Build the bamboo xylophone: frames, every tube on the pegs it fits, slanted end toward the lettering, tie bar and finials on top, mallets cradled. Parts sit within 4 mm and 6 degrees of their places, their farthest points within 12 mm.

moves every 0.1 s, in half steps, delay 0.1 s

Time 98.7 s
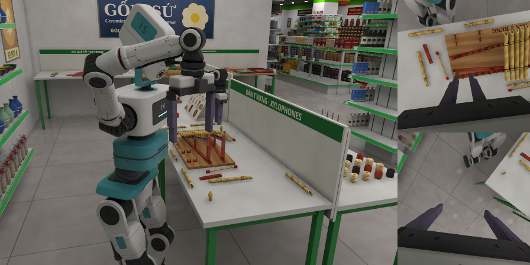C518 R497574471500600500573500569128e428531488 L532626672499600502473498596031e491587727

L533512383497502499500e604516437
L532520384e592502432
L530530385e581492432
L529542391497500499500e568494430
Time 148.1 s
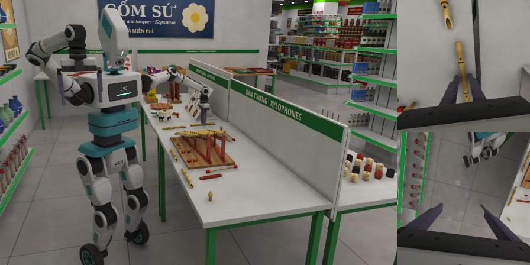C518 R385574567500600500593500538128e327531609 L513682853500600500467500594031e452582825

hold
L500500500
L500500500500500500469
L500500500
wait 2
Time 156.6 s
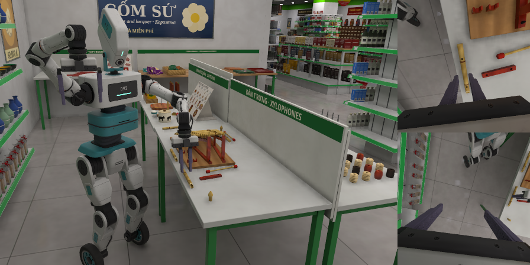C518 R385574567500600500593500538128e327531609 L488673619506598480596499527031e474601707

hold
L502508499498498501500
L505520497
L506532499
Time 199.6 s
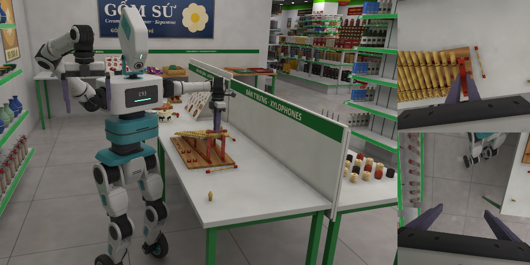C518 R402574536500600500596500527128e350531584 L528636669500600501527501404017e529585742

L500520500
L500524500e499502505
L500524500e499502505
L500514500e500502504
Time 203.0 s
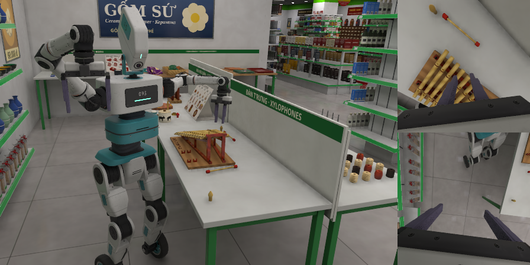C518 R402574536500600500596500527128e349531584 L538649761495599488592500461038e470586796

L515524616498466501500
L514526615498468501500e492508502
L516526614497468499500e502514499
L517526615497468499500e510514497
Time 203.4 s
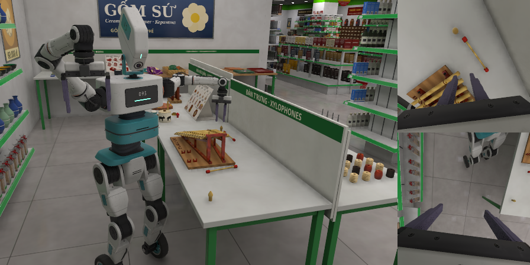C518 R402574536500600500596500527128e350531584 L541655787497599483599501485038e468587796

L516526614497468499500
L516530602497472499500
L516536586499476498500
L512534556500484500500
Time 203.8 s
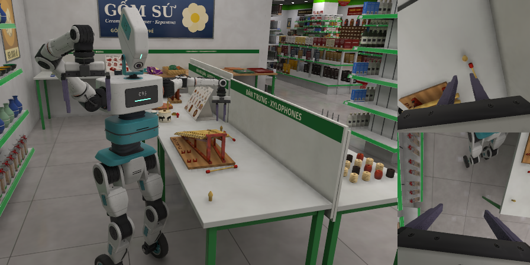C518 R402574536500600500596500527128e350531584 L544661811501598479600501508038e475590794

L508528525502492499500
L506516506
hold
hold
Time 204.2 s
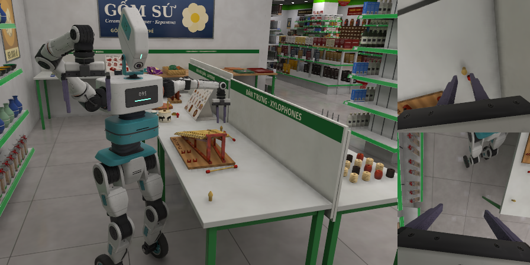C518 R402574536500600500596500527128e350531584 L545666816503598480599500514038e478592793

hold
L503512498
L507528496
L507542496498500501500
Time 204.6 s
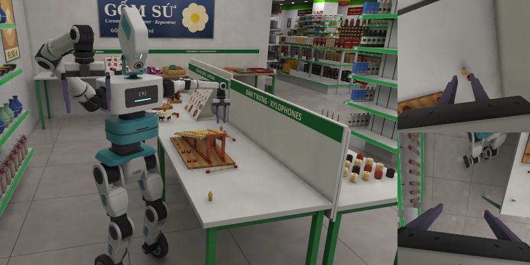C518 R402574536500600500596500527128e350531584 L545668816503598480599500514038e478593793

L502548496
L502540499
L500528500
L500514500
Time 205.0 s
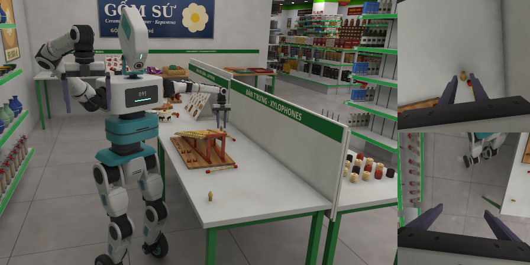C518 R402574536500600500596500527128e350531584 L546677815502598479599501514038e481597792

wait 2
L500498500500500500462
hold
L500500500
hold
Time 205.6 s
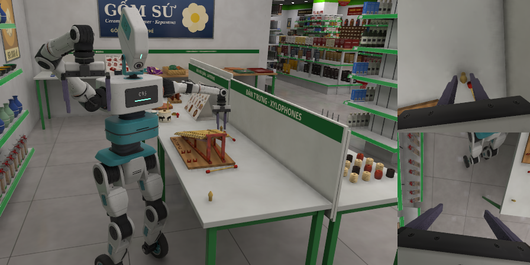C518 R402574536500600500596500527128e350531584 L546678815502598479599501514035e481597792

hold
hold
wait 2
L500486500
L500470496
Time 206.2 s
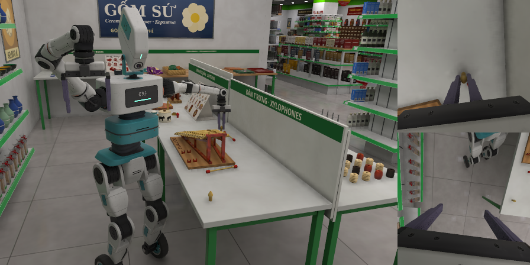C518 R402574536500600500596500527128e350531584 L546678815502598479599501514021e481597792

L496450474500502500500
L496434449500504500500
L496434421500506500500
L495442401498508501500
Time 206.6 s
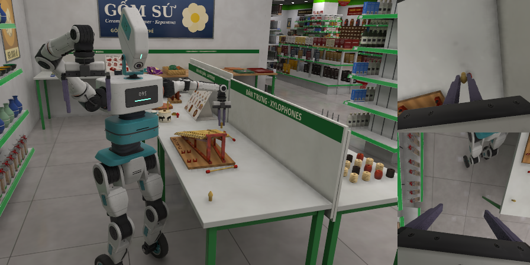C518 R402574536500600500596500527128e350531584 L545666808502598480599500512021e473591795

L495450389498508501500
L495456385497508499500
L494462383497510499500
L494464383497510502500
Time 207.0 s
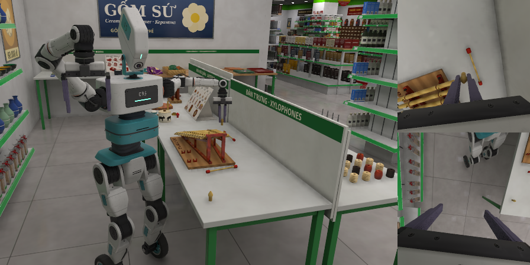C518 R402574536500600500596500527128e350531584 L544655784502598480600499506021e468587796

L494464383497510502500
L494464383498508501500e525500495
L495464385498508501500
L495464385498510501500
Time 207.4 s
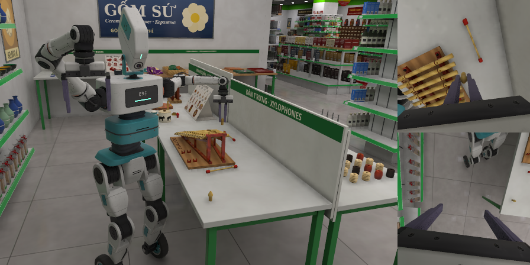C518 R402574536500600500596500527128e350531584 L543647758500598480600500499021e473586795

L495464385498510501500
L495462385498510501500
L495462385498508501500
L495464385498508501500e574502468
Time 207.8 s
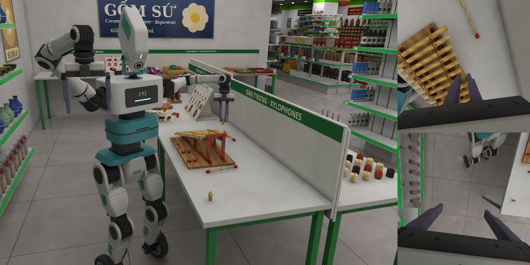C518 R402574536500600500596500527128e350531584 L541639733498598480600500492021e486585791

L495464385498510501500e581506460
L495464385497510499500
L495464385499508498500
L493464386500508500500
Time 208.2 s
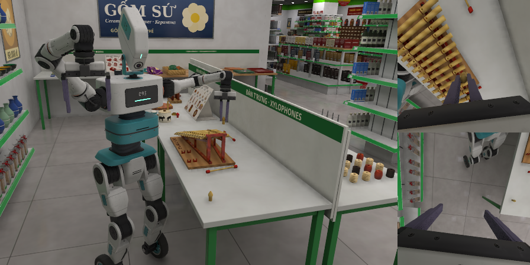C518 R402574536500600500596500527128e349531584 L540631708497598480599500485021e504585780

L493464386498510501500
L496466386498510501500
L495478396498508501500
L496494410499506498500
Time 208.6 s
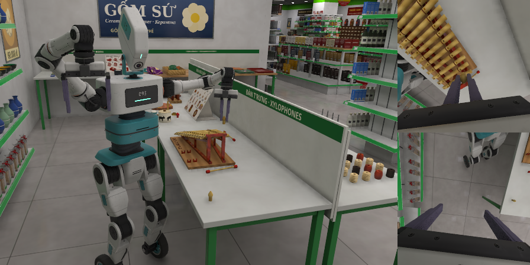C518 R402574536500600500596500527128e349531584 L539624683495598480598501478021e521584760

L498512441499504498500
L498520473
L499516491
hold
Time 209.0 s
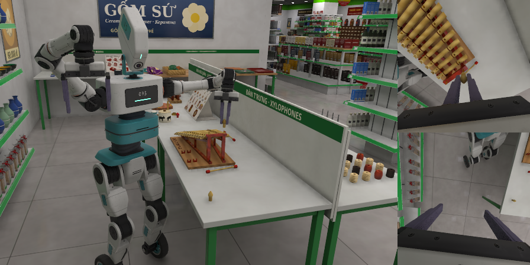C518 R402574536500600500596500527128e349531584 L538626672495598480597500476021e524584754

hold
hold
L501508502
L501516502
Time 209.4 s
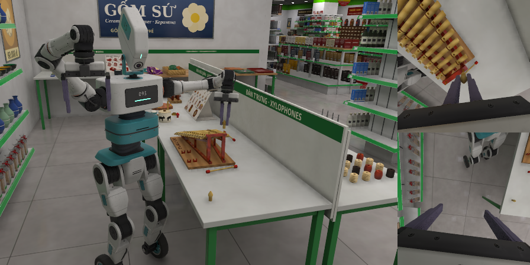C518 R402574536500600500596500527128e349531584 L538627672495598480597500476021e524585754

L498522501
L498524501
L500524500
L500524500
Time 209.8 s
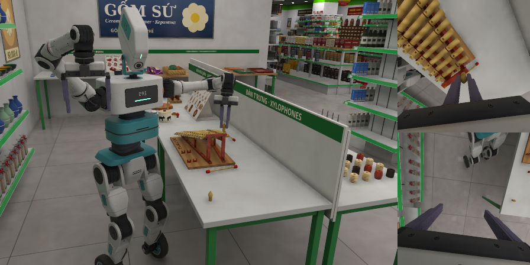C518 R402574536500600500596500527128e349531584 L538631672495598480597500476021e524586756

L500528500
L500526500
L500520500
hold
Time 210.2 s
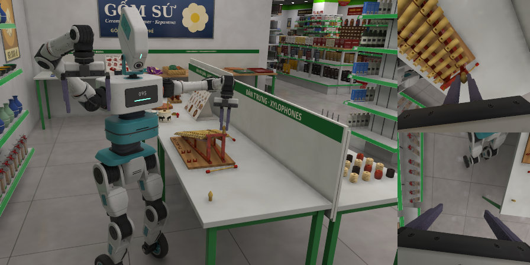C518 R402574536500600500596500527128e349531584 L538634672495598479597500476021e523586756

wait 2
L500508500
L500502500501500502510
L500500500
hold
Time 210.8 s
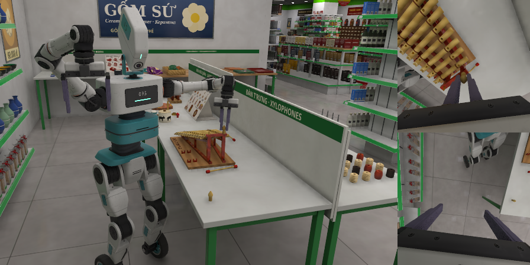C518 R402574536500600500596500527128e349531584 L538634672495598480597500476021e523586756

hold
hold
hold
L500472500
L499448498500502500507e504484491
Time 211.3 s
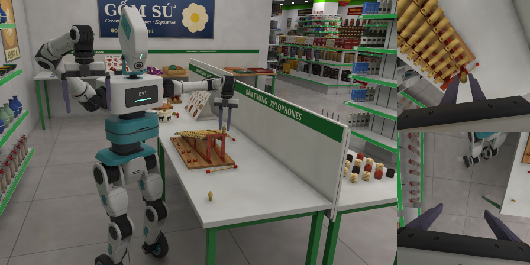C518 R402574536500600500596500527128e349531584 L538634672494598480597501476031e524586756

L496444486e509484481
L493458465497500499500e515484466
L488488433496502500500e522492447
L481514404494504501500
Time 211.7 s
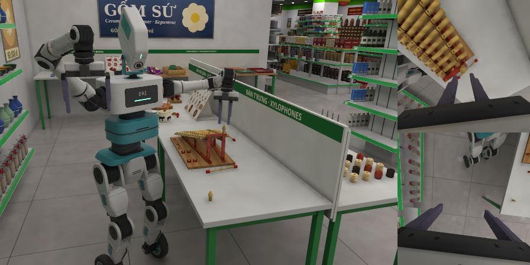C518 R402574536500600500596500527128e350531584 L537623666495598478597500475038e527583748

L478534388494502501500
L477544381494502501500
L475548382494504501500
L475548382492504502500
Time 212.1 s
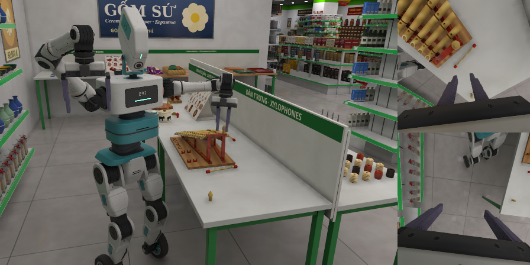C518 R402574536500600500596500527128e349531584 L532631642493597475596500473038e532585728

L477548381491502501500
L477548381491502501500e497520409
L477548381491504501500e491518406
L478548383491504501500e484522405
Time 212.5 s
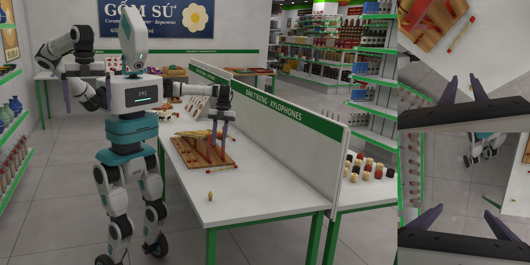C518 R402574536500600500596500527128e349531584 L526641616490595471595501470038e532590707

L480548382491502501500e477520405
L479546380492502502500
L477546381491504501500
L478546383491504501500
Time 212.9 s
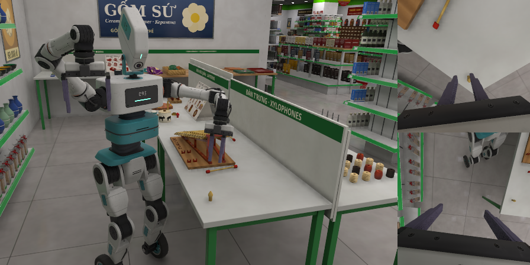C518 R402574536500600500596500527128e349531584 L521652590487593467595501468038e524594685

L481550393491502501500
L484552410
L491546441496500500500
L499534470
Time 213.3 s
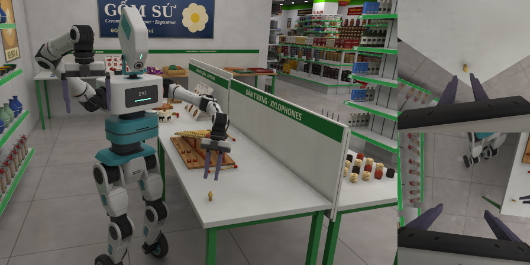C518 R402574535500600500596500527128e349531584 L516662569486592463594501466038e510599667

L504520491
hold
L502500499499500498500
hold
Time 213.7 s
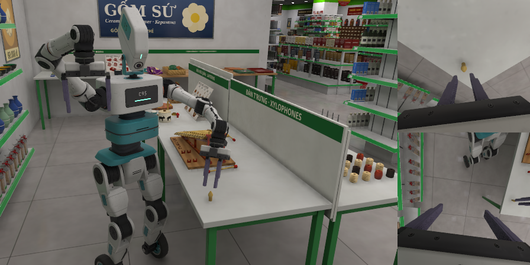C518 R402574536500600500596500527128e350531584 L516666567486591462594501466038e509600666

L500502500
L503514501
L504526500
L504540500
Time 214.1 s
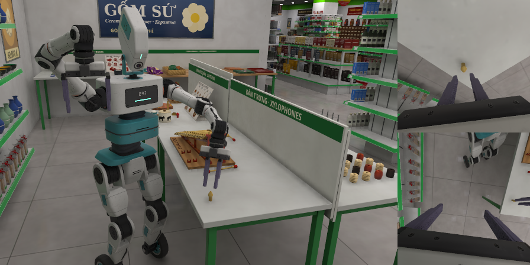C518 R402574536500600500596500527128e349531584 L517668567486591462594500466038e508602665

L503548501
L502542499499500498500
L499528498
L500514500
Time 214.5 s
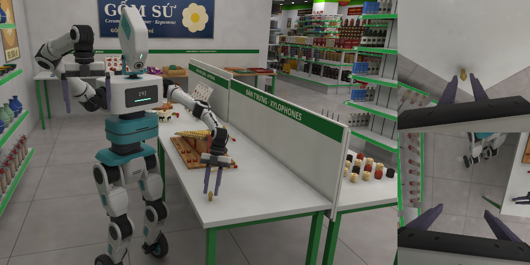C518 R402574536500600500596500527128e349531584 L517677566486591462594499466038e506606664

hold
hold
L500500500500500500462
hold
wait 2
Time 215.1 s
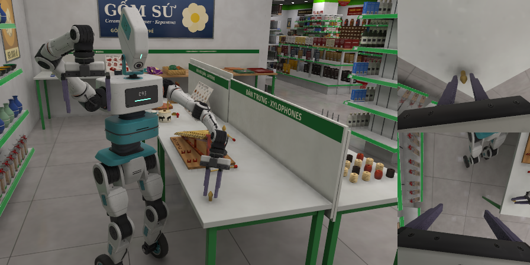C518 R402574536500600500596500527128e349531584 L517678567487591462594499466034e506606664

hold
hold
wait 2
L501484502
L501466506
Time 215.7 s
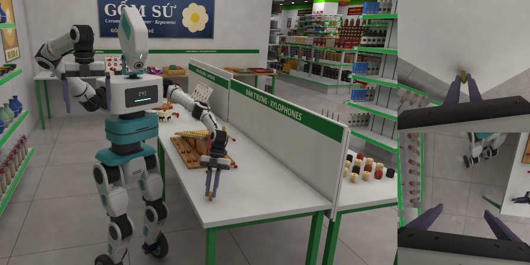C518 R402574536500600500596500527128e349531584 L517678567487591462594499466021e506606665

L501450530e549476543
L500440556501498502500
L499438582
L498438599499498503500
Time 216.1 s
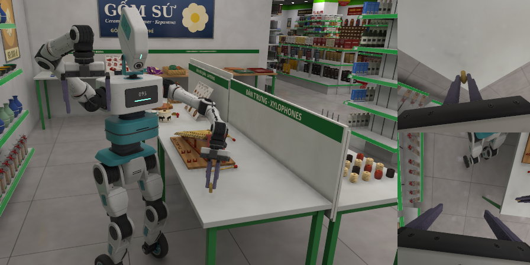C518 R402574536500600500596500527128e350531584 L517666575488591461594499467021e519601679

L498440610501498502500
L499442617501498502500
L499444617501496502500
L498444619e525470610
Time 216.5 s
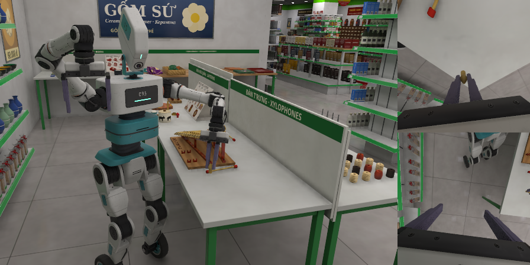C518 R402574536500600501596500527128e350531584 L517653599489591460595498469021e530597704

L498444619504498502500
L498444619504498502500
L499444617501498502500
L499442617501496502500
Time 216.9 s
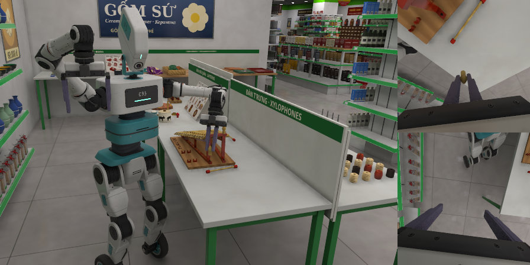C518 R402574536500600501596500527128e350531584 L517641624489591460596499472021e532591728

L500442618
L500444618503498501500
L499450612503498501500
L498458603501498502500
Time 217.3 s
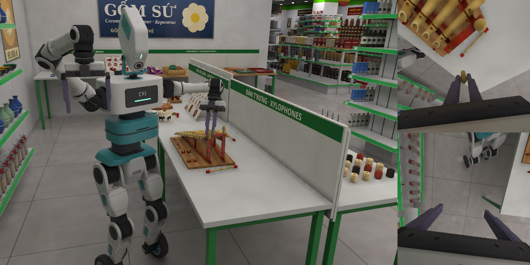C518 R402574536500600500596500527128e350531584 L517628650491591460597499474021e525586752

L498478580501498502500
L500502551
L500512523
hold
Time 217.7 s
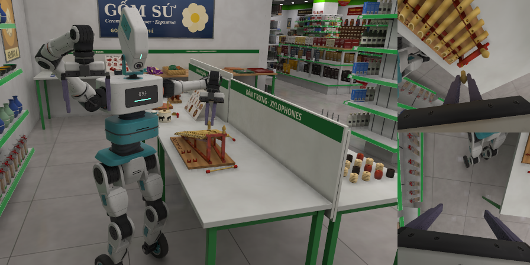C518 R402574536500600500596500527128e350531584 L517625665491591460597499476021e519585764

hold
L503502501
L503508501
L501516502
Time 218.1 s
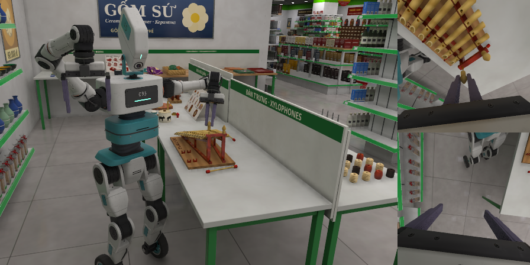C518 R402574536500600500596500527128e350531584 L517627665490591460597500476021e518586764

L500522500
L500524500500498500500
L501524502
L500524500
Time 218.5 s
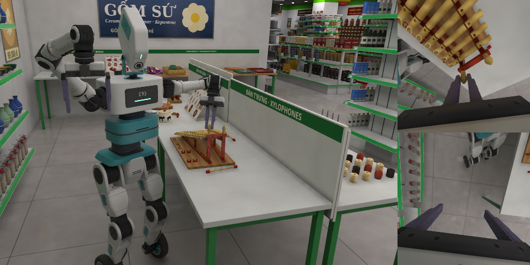C518 R402574536500600500596500527128e350531584 L517631665491591460597499476021e518586765

L500526500
L500526500
hold
L501514502503500501500
